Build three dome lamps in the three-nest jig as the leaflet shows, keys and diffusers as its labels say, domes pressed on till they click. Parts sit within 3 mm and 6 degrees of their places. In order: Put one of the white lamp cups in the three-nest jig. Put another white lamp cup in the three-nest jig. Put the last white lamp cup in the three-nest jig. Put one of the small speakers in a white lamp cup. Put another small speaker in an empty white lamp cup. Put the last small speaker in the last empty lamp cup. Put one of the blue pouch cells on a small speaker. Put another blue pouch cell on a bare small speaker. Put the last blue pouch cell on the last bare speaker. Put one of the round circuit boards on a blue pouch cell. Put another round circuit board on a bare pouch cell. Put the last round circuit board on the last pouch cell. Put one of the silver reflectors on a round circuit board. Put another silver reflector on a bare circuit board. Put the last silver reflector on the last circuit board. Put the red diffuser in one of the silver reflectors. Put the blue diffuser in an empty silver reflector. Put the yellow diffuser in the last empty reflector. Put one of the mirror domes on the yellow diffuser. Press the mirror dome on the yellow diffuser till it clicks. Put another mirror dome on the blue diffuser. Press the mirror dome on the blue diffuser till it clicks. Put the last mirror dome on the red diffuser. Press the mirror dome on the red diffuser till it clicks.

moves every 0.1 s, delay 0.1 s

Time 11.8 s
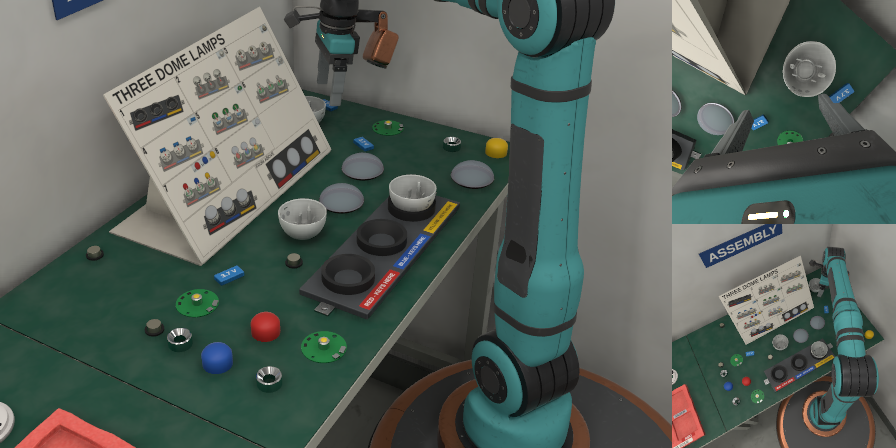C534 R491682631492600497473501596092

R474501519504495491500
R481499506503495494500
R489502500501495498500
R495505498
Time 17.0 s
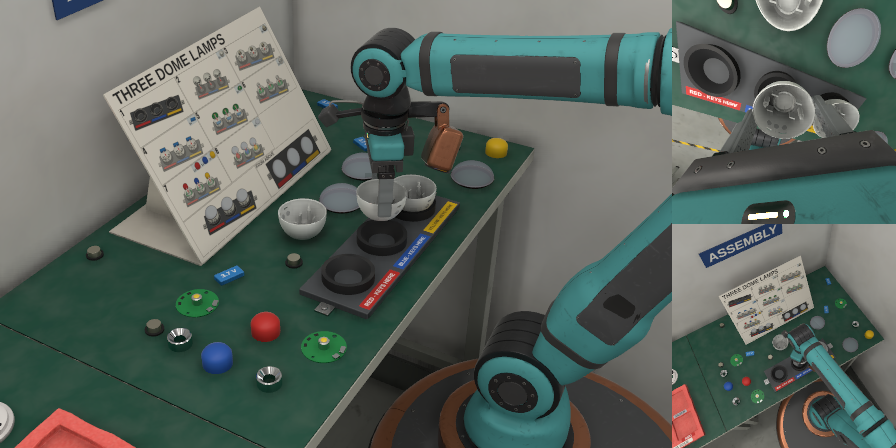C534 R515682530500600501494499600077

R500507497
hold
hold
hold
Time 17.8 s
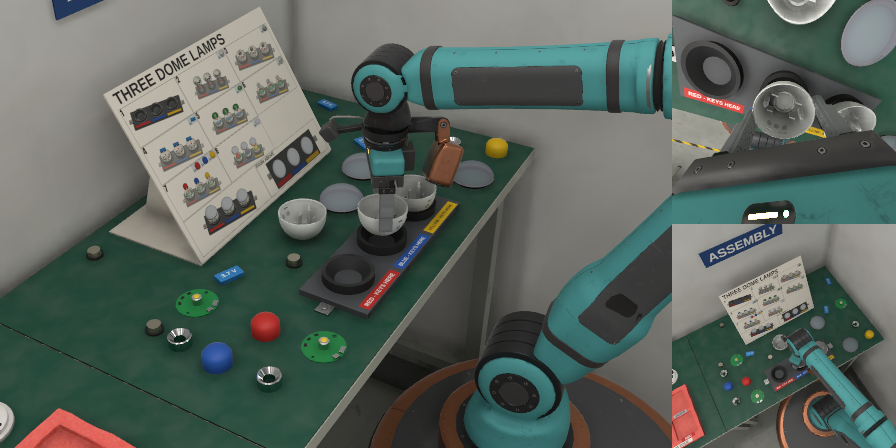C534 R516688528501600500494500600077

R500513499
R500510500
hold
hold
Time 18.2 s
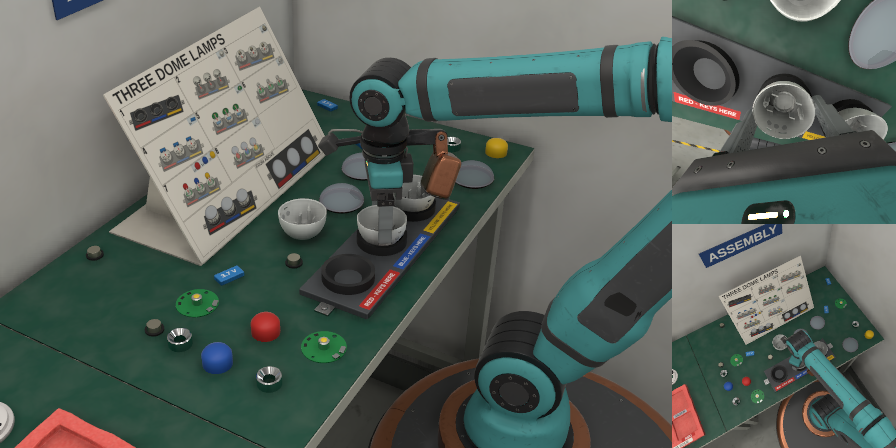C534 R516692528501600500494500600077

hold
R500500500500500500515
hold
hold
hold
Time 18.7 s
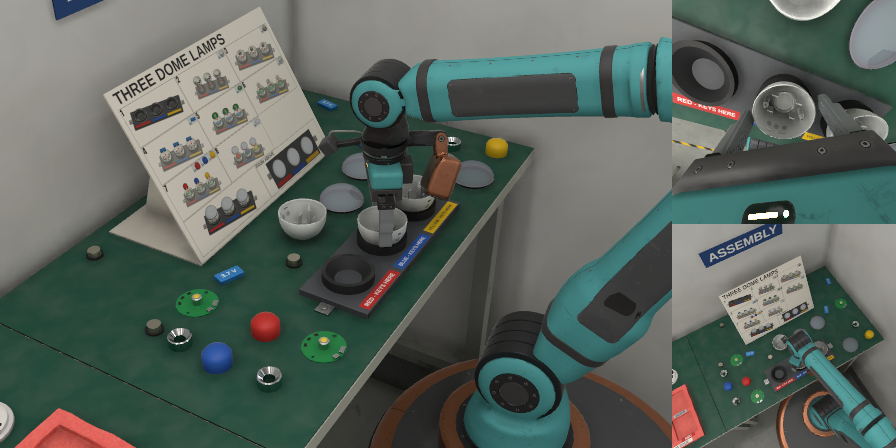C534 R516693528501600500494500600092

R500498499
R500492499
R499483500
R496474501
R490470503500501500500
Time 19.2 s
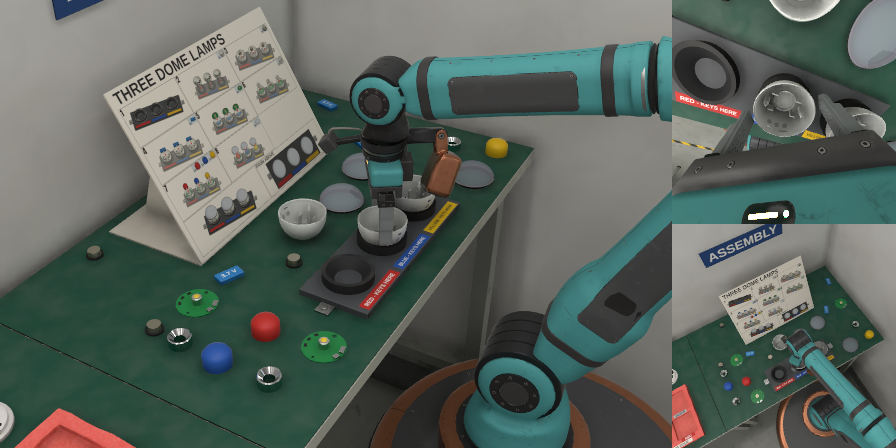C534 R515689528501600500494500600092

R477474506
R464480510500502500500
R450489514500503501500
R444494517500504501500
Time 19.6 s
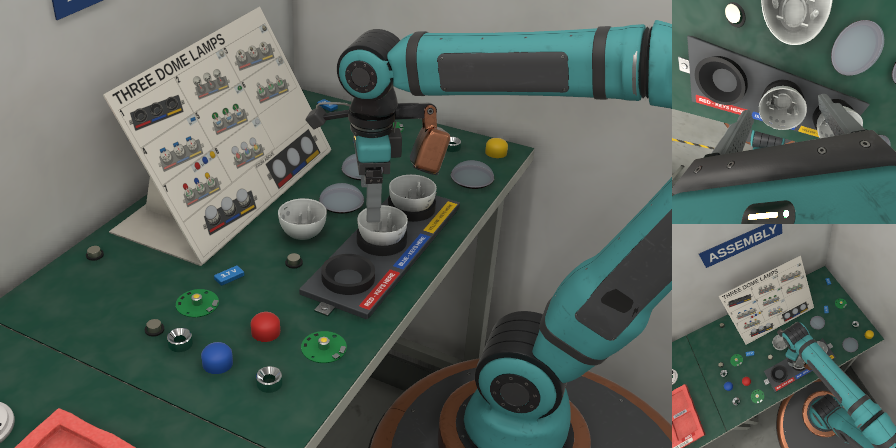C534 R507680530501600500496500600092

R445499517
R451502515500503500500
R464506510
R477508506
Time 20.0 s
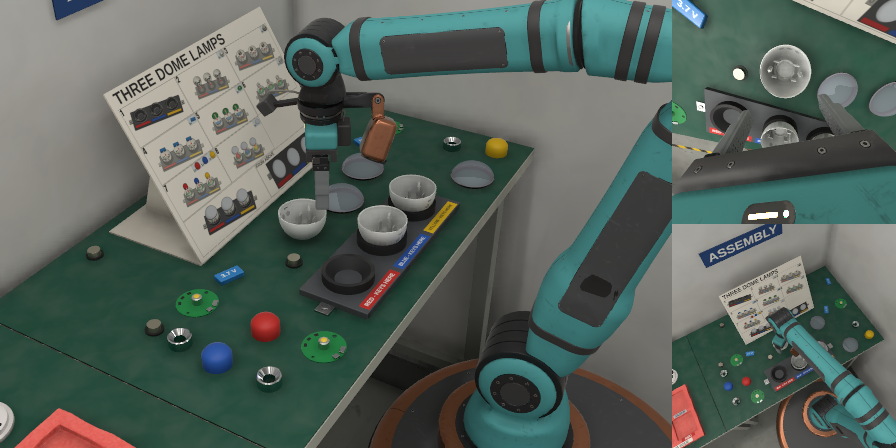C534 R488680536501600500500500600092

R490510502500501501500
R497509501
R500507500
hold
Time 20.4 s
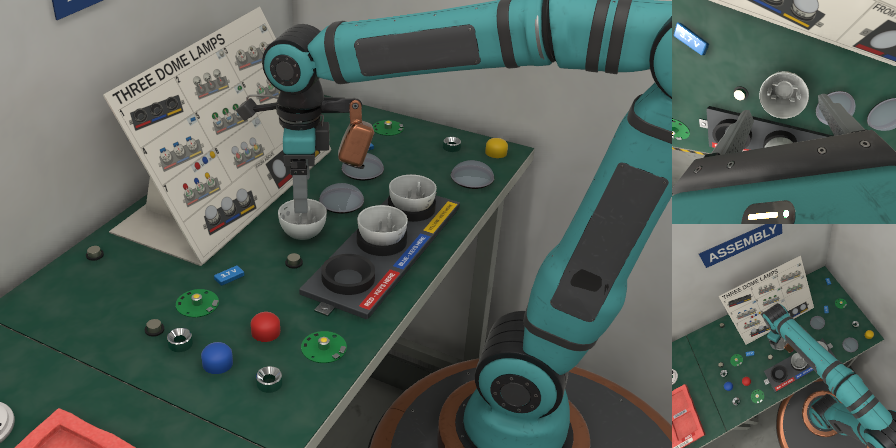C534 R483684538500600500501500600092

hold
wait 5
R501498499
hold
hold
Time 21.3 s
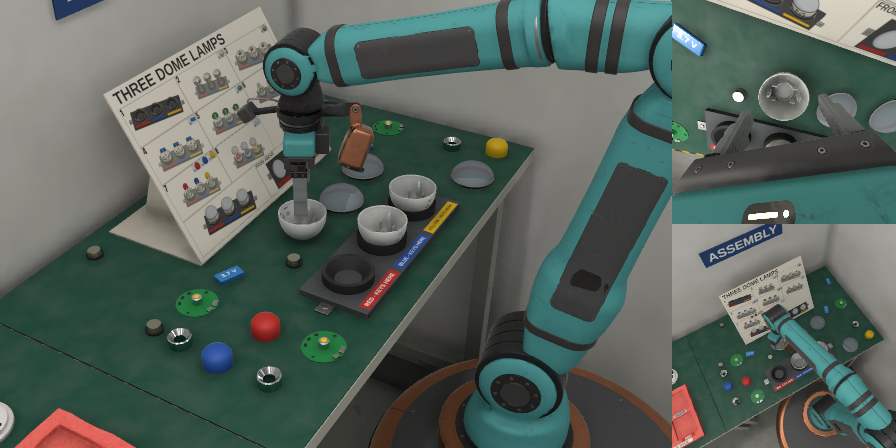C534 R483684538500600500501500600092

hold
R501506500501500500506
R501514499
R500523499
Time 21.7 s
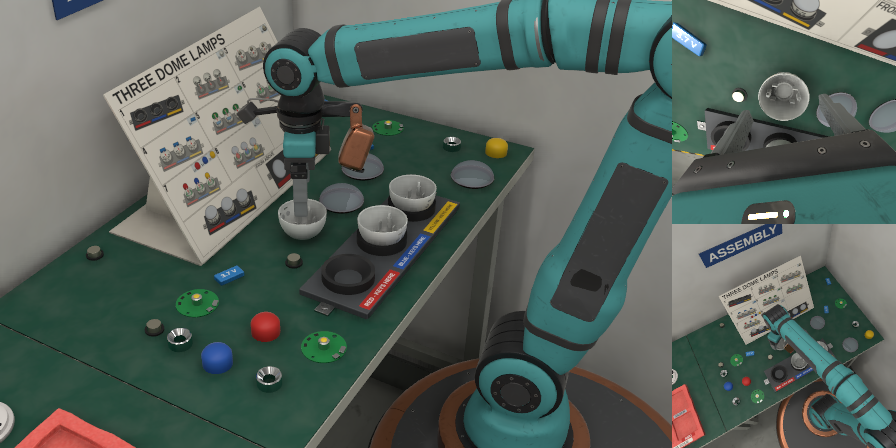C534 R484686538500600500501500600098

R500526499500499500500
R500523499
R501515499
R501507499
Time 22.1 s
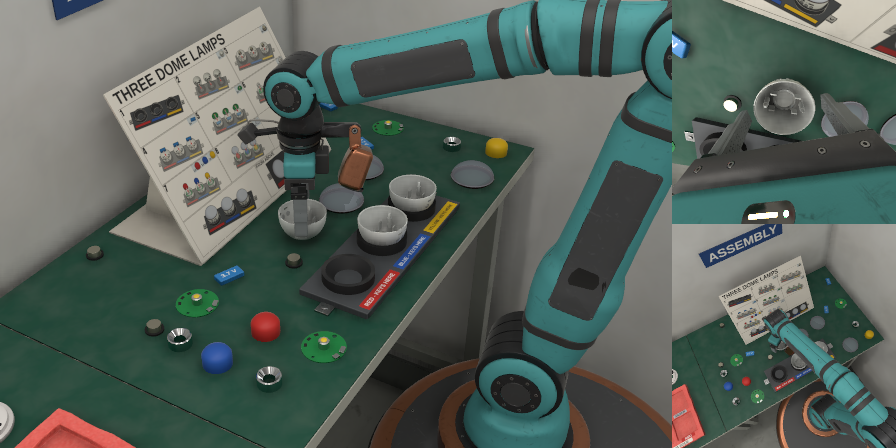C534 R483695537500600500500500600098

hold
hold
hold
R501499500500500500476
hold
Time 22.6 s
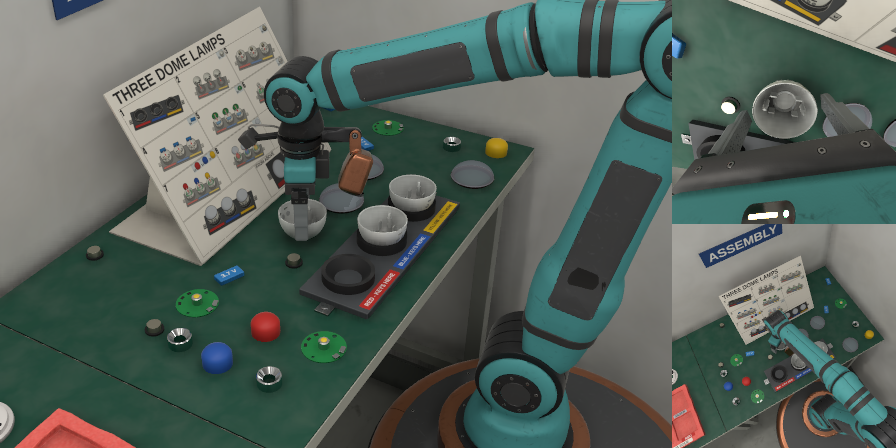C534 R483696537500600500500500600098

hold
hold
R500498499
R500491499500500501496
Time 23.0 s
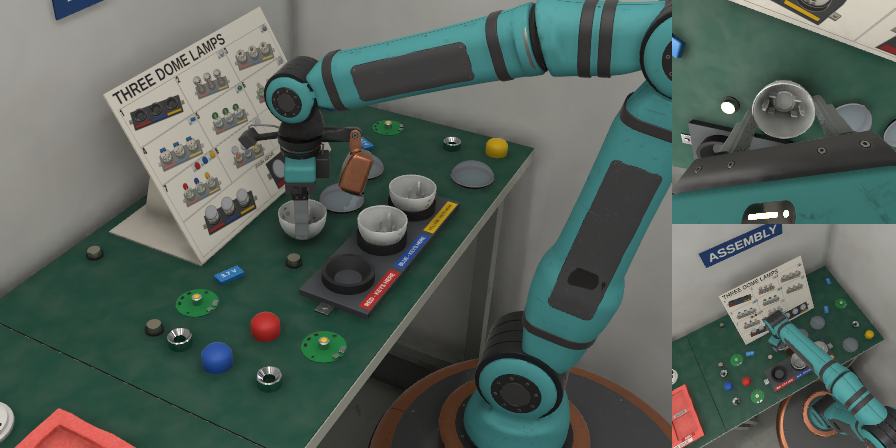C534 R483696537500600500500500600077

R501482499500498501500
R503474497500493500500
R505471494500485500500
R506474490500476500500
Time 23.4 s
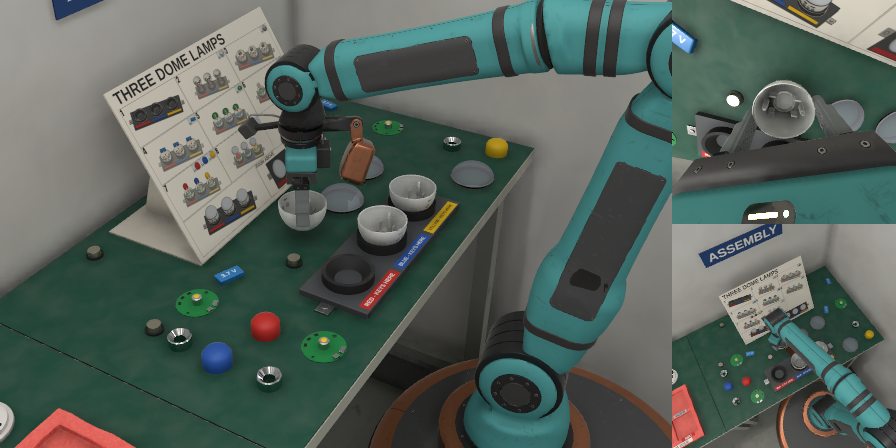C534 R484688537500600500493500600076

R507479487500469500500
R508485485500465500500
R508488485500463500500
R509491485500462500500
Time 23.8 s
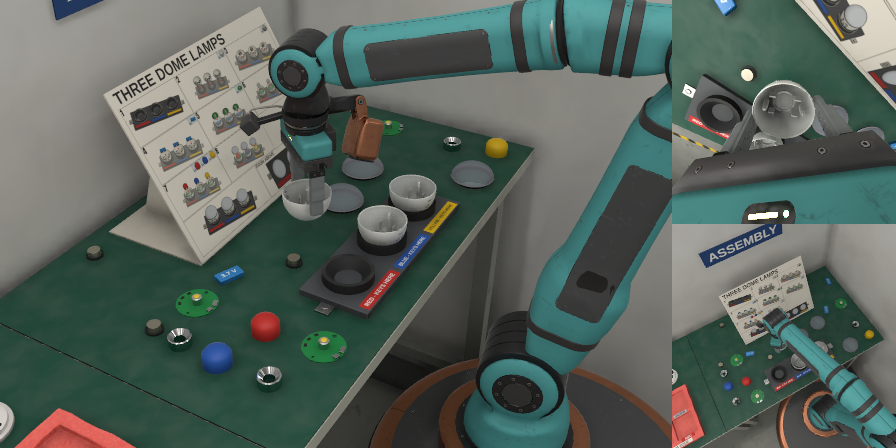C534 R486682532500600500453500589076

R509493484500461500500
R509494484500461500500
R509495484500461500500
R509496484500462500500
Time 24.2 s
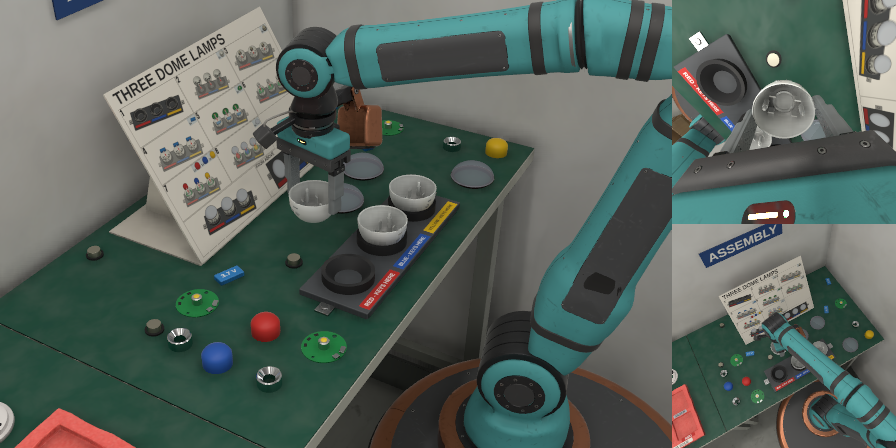C534 R489680526500600500418500557076

R509497484500462500500
R509498484500462500500
R509498484500461500500
R509499484500461500500
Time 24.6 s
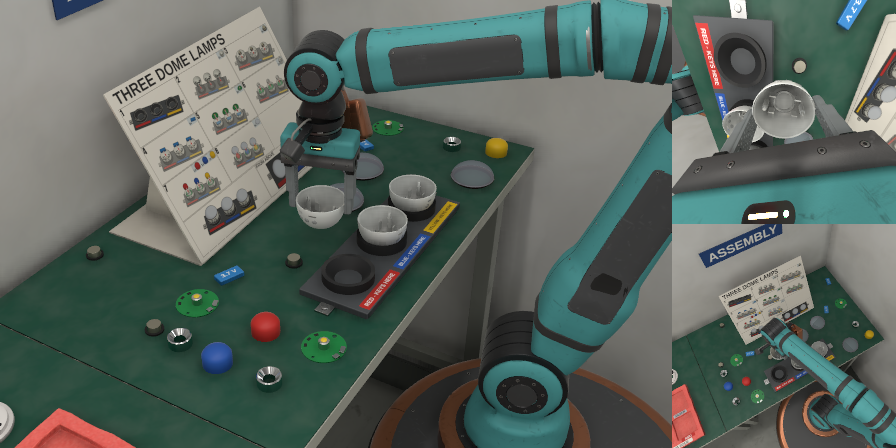C534 R492680521500600500401500512076

R509499484499461500500
R509499485499461500500
R509499485500461500500
R509500484500461500500
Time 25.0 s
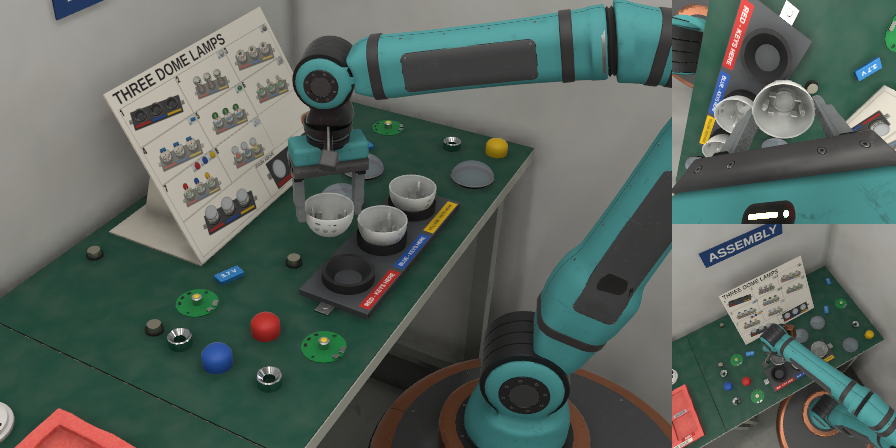C534 R495679516500600500407500464076

R509500484500462500500
R509500484499462500500
R509500485500462500500
R509501484500461500500
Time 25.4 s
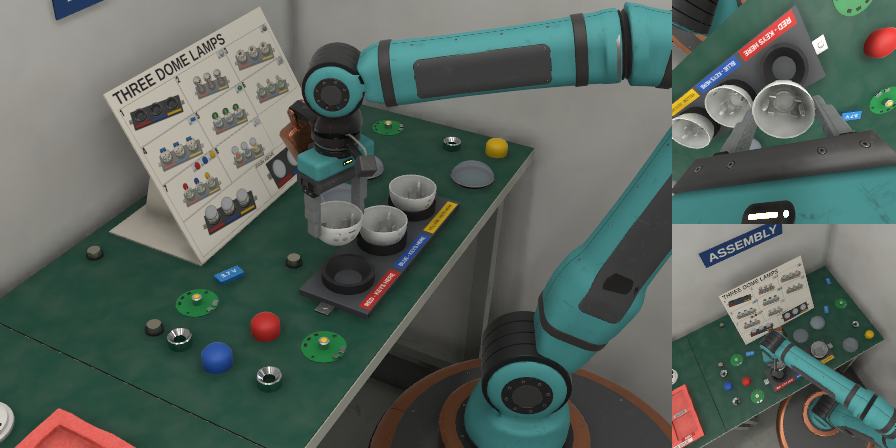C534 R498680510500600500433500425076

R508502485500462500500
R507502486499465500500
R507503488499469500500
R506505490499477500500
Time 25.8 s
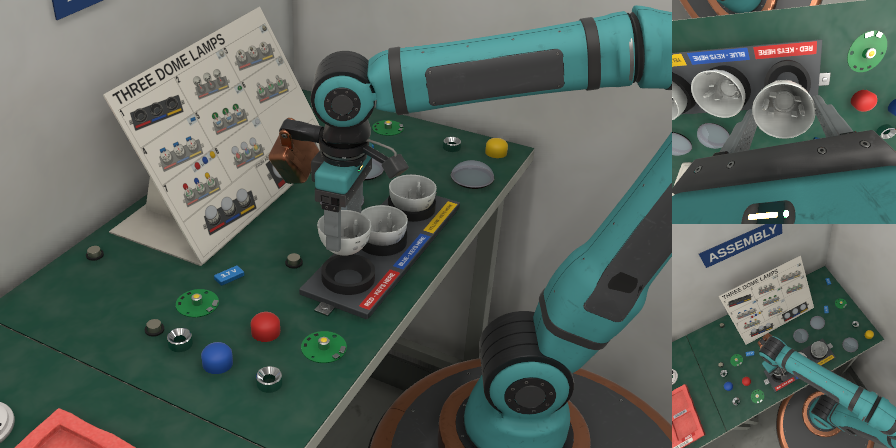C534 R500681506500600500468500405076

R504507493500484500500
R502509496500492500500
R500509498
R500506499
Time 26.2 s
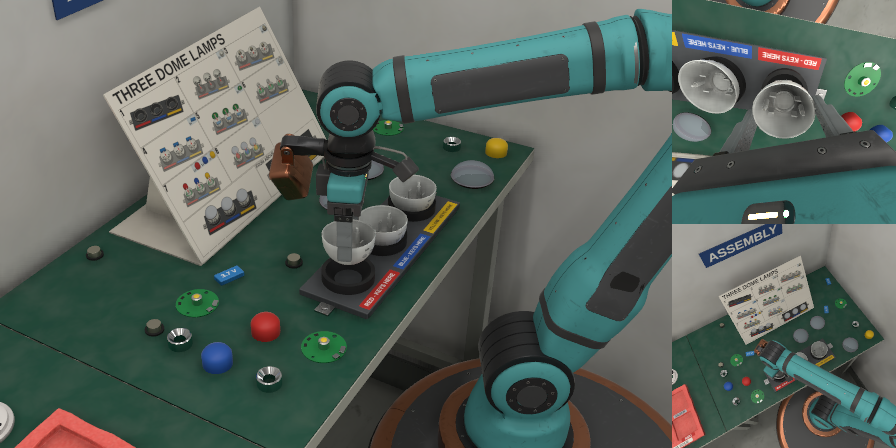C534 R502684503500600500487500401076

hold
hold
R500499499500499501500
hold
hold
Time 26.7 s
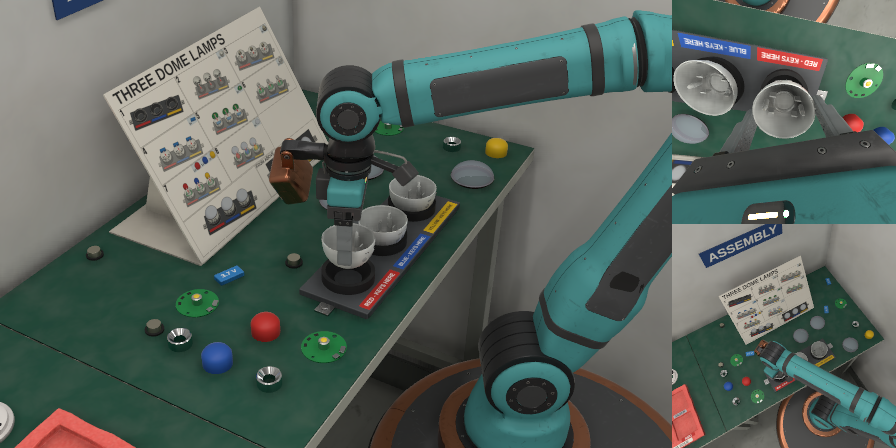C534 R501684503500600500487500401076

R500507500
R500514500501501500500
R500519499
R500516499
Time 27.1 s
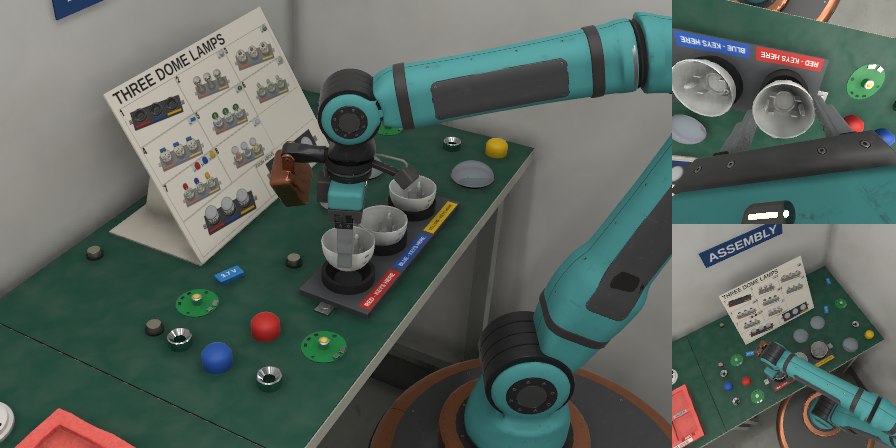C534 R501688503500600500487500401076

R500513499
R500510500
hold
hold
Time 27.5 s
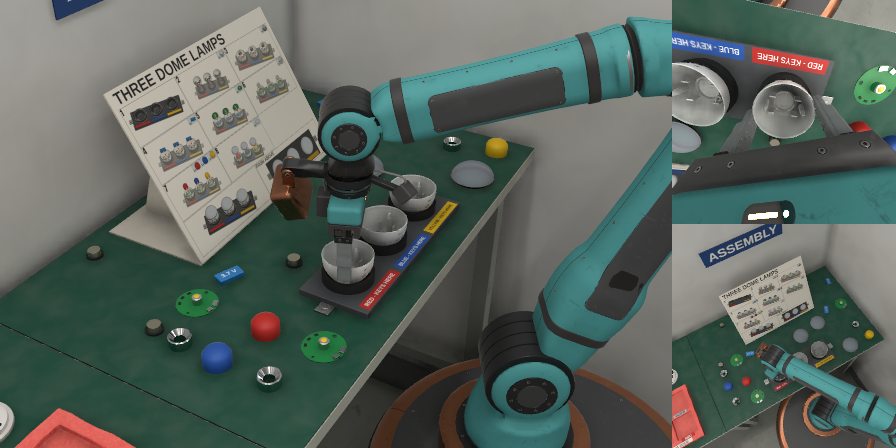C534 R501692503500600501486501401077

hold
R500500499500500500515
hold
hold
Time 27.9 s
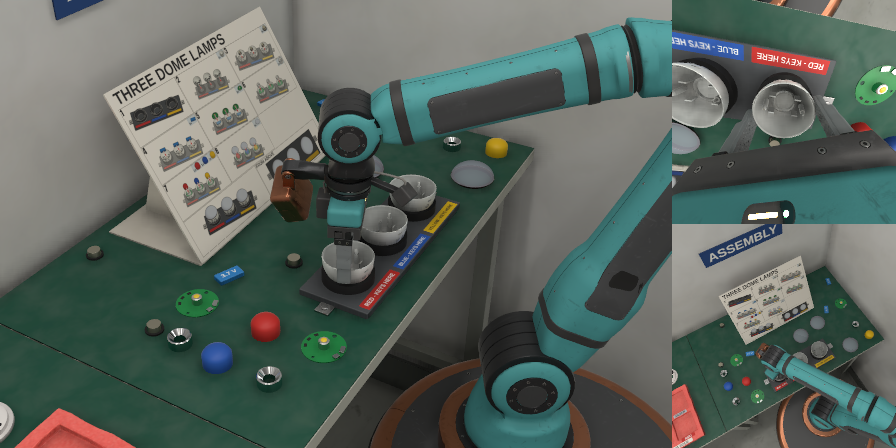C534 R501693503499600501486501401091

hold
R501495500
R501487499
R498480498
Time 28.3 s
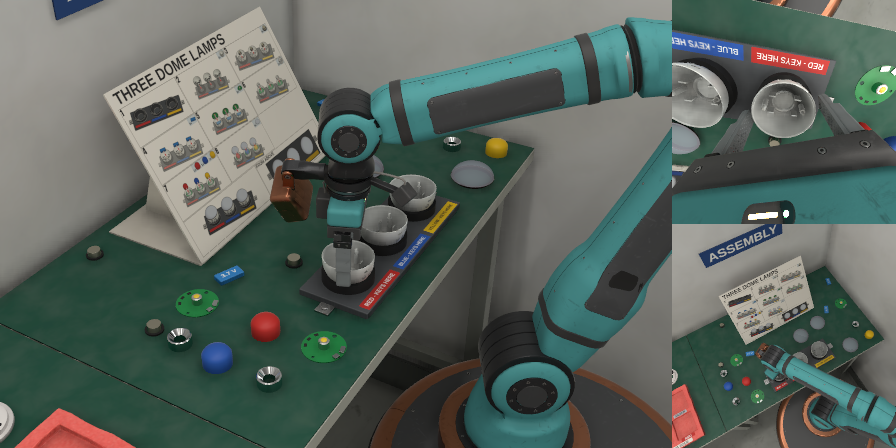C534 R501692503500600501486501401091

R492477496
R481479493500499500500
R467482487500498500500
R454486481500497500500
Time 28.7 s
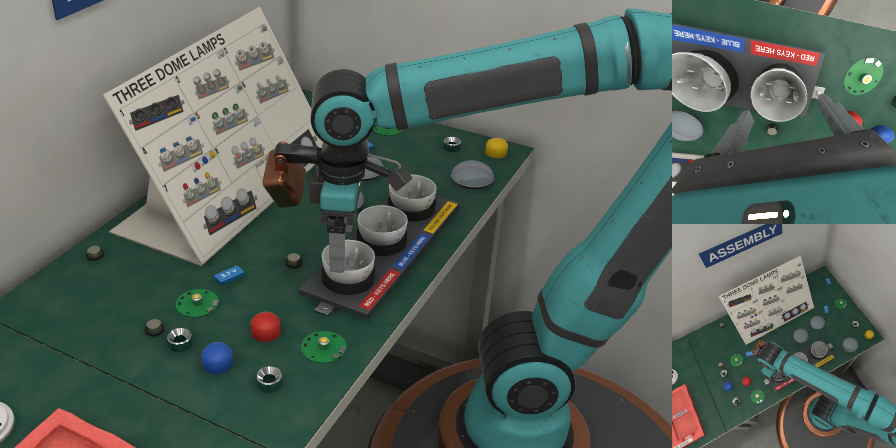C534 R496684501499600501488501401091

R443490477499497500500
R438493476499497500500
R436495475499497500500
R437496475500497500500
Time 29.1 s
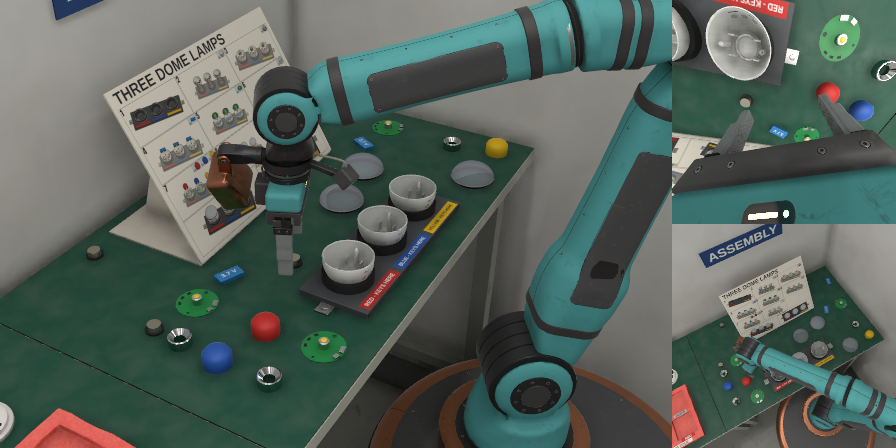C534 R475681494500600500491500400091

R437498474500496500500
R437500475
R437501475500497500500
R440503476500497500500
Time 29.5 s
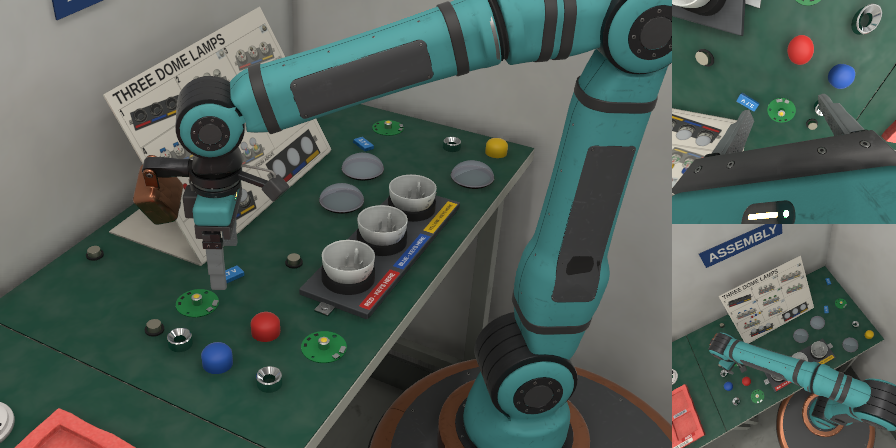C534 R452681485500600500495500400091

R445505478500497501500
R455507482499497501500
R468509487
R481510492
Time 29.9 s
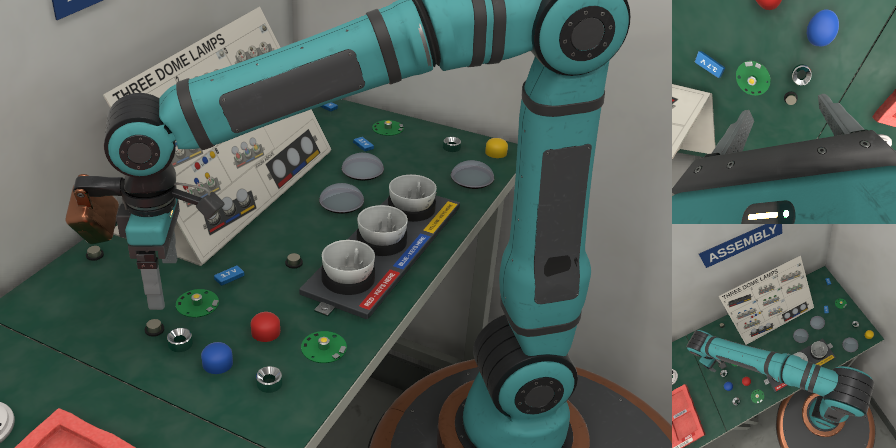C534 R434684478500600500499500400091

R492510496
R498508499
R501504500
hold
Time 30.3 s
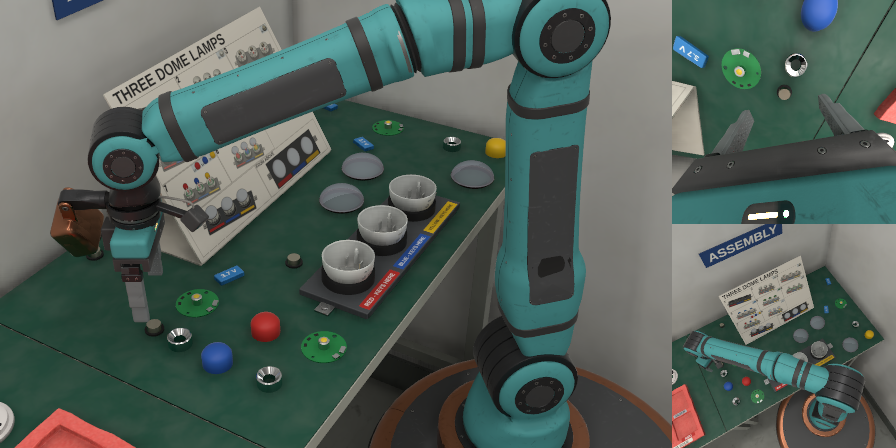C534 R431687477500600500499500400091

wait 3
R501505500500500500460
R501511500501499500460
R501520499501499500460
R501524499500499500471
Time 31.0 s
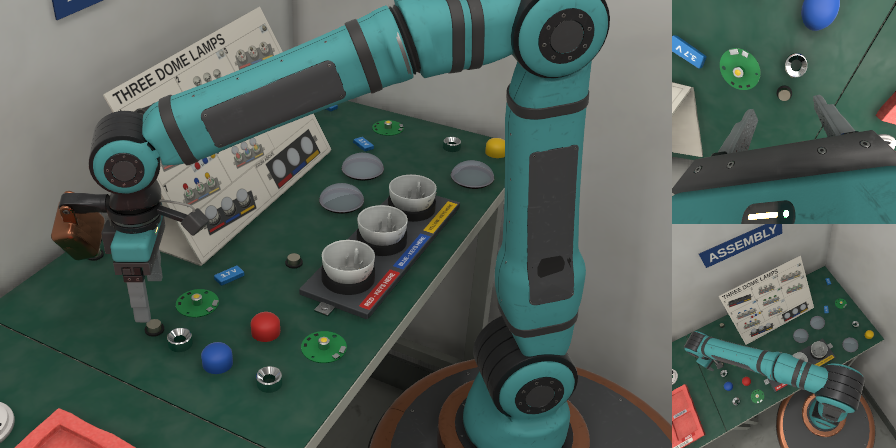C534 R431690477500600500499500400058

R502526499500500500500
R501523500
R502517500
R501510500
